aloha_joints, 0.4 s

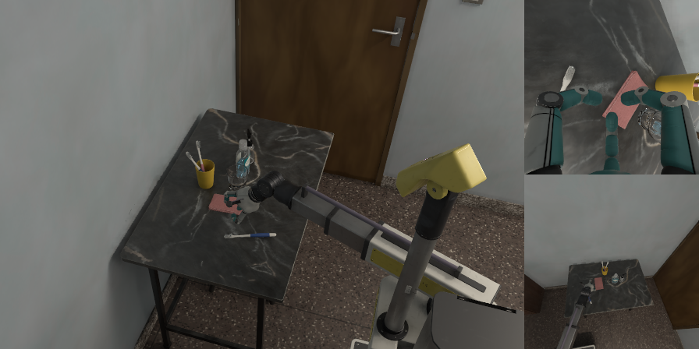R joints -69 116 114 8 -56 48, 313 765 76, 9 57 -82, 93 23 27, 30, tips 0 -23 132, 20 12 133, -20 12 133. Torso joints 547. Camera -920 336 1533, 69 18 -70, 28 -96 3
[-1.204, 0.116, 0.114, 0.141, -0.974, 0.837, 0.21, 0.000, -0.023, 0.132, 0.020, 0.012, 0.133, -0.020, 0.012, 0.133, 0.547]

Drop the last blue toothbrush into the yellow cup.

[-1.265, 0.136, 0.134, -0.012, -1.398, 0.929, 0.21, 0.000, -0.023, 0.132, 0.020, 0.011, 0.133, -0.020, 0.012, 0.133, 0.547]
